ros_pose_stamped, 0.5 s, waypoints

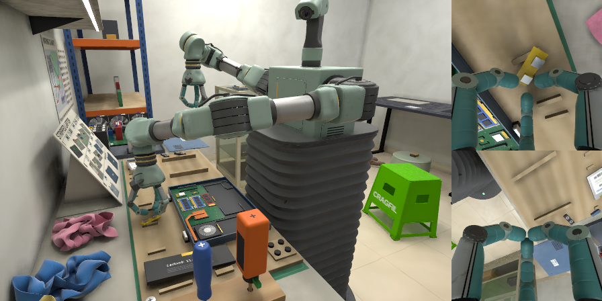R 349 -290 275, 0 0 -100, 50 -86 0, 5, tips 0 -10 133, 9 5 133, -9 6 133. L 588 30 30, 0 18 -98, 100 2 0, 24, tips 0 20 132, 17 -10 133, -18 -10 133. Base. Camera 657 737 467, -37 -87 -33, -92 40 0
right_pose: {position: {x: 0.3493, y: -0.2897, z: 0.2754}, orientation: {x: -0.965, y: -0.261, z: 0.001, w: 0.000}}
right_gripper: {position: 0.0049}
right_thumb: {thumb_x: 0.0000, thumb_y: -0.0101, thumb_z: 0.1330}
right_index: {index_x: 0.0091, index_y: 0.0053, index_z: 0.1329}
right_middle: {middle_x: -0.0089, middle_y: 0.0058, middle_z: 0.1332}
left_pose: {position: {x: 0.5879, y: 0.0300, z: 0.0303}, orientation: {x: -0.696, y: -0.713, z: -0.062, w: 0.063}}
left_gripper: {position: 0.0243}
left_thumb: {thumb_x: 0.0000, thumb_y: 0.0201, thumb_z: 0.1324}
left_index: {index_x: 0.0173, index_y: -0.0101, index_z: 0.1325}
left_middle: {middle_x: -0.0177, middle_y: -0.0100, middle_z: 0.1327}
base: {forward: 0.0000, left: 0.0000, turn_left: 0.000}

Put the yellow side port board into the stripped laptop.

right_pose: {position: {x: 0.3492, y: -0.2898, z: 0.2754}, orientation: {x: -0.965, y: -0.261, z: 0.001, w: 0.000}}
right_gripper: {position: 0.0053}
right_thumb: {thumb_x: 0.0000, thumb_y: -0.0101, thumb_z: 0.1331}
right_index: {index_x: 0.0091, index_y: 0.0052, index_z: 0.1330}
right_middle: {middle_x: -0.0091, middle_y: 0.0051, middle_z: 0.1329}
left_pose: {position: {x: 0.5883, y: 0.0323, z: 0.0184}, orientation: {x: -0.696, y: -0.713, z: -0.062, w: 0.061}}
left_gripper: {position: 0.0175}
left_thumb: {thumb_x: 0.0000, thumb_y: 0.0161, thumb_z: 0.1324}
left_index: {index_x: 0.0133, index_y: -0.0071, index_z: 0.1325}
left_middle: {middle_x: -0.0127, middle_y: -0.0080, middle_z: 0.1327}
